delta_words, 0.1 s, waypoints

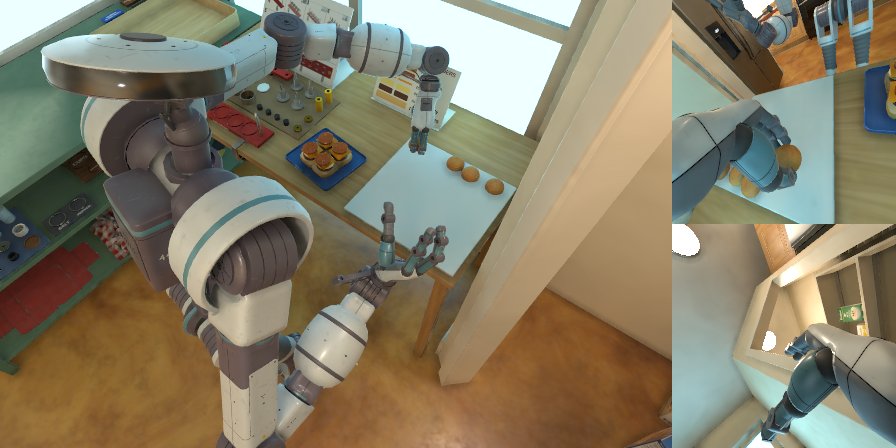R 113 750 499, 15 -81 57, 53 -42 -74, 119, tips 21 -14 152, 30 130 154, 6 130 154. L 215 1062 1020, 0 100 1, 9 -1 100, 42, tips 21 -26 154, 34 -88 155, 9 -89 155. Base. Camera 1998, -4 83 55, 100 5 0

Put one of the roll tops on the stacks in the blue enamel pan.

R left 2 up 1 away 1 tipaway 0t500500500i500500500m500500500 L left 100 up 11 away 24 tipnear 1 close 2t500499500i500501500m500501500 B500500500
